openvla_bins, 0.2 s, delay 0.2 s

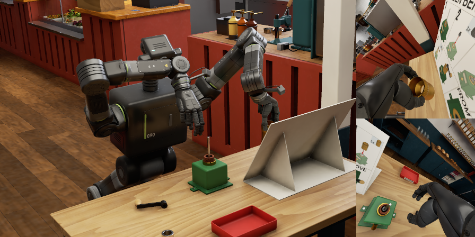R 56 37 1909, 5 94 33, 33 29 -90, 44, tips 15 18 124, 24 76 126, 7 76 126, -10 40 66, -21 39 60. L 342 23 2080, 5 94 33, -57 30 -76, 52, tips 16 -13 125, 23 -80 126, 6 -80 125, -10 -43 56, -22 -42 51. Base. Camera 1736, -6 -94 -33

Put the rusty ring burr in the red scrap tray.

138 150 143 127 123 126 115 128 128 128 128 128 128 128 128 128 128 128 128 128 128 128 129 128 128 128 128 128 98 128 128 128 128 128 128 128 128 128 128 128 128 128 128 128 128 128 128
